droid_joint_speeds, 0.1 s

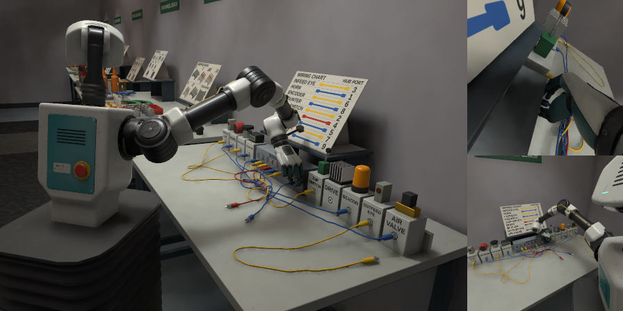R joints -36 135 70 -67 81 -37, 444 -547 52, 7 -10 -99, -82 -57 0, 24, tips 14 27 125, 23 66 125, 6 66 125, -10 41 62, -22 40 56. Torso joints 193. Base. Camera -811 -595 522, 93 21 -29, 23 -97 3

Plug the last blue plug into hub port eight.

[0.04, 0.01, -0.01, 0.00, 0.04, -0.02, 0.75, 0.000, 0.000, 0.000, 0.000, 0.000, 0.000, 0.000, 0.000, 0.000, 0.000, -0.004, 0.014, 0.000, 0.000, 0.000, -0.001, 0.000, 0.000, 0.00]
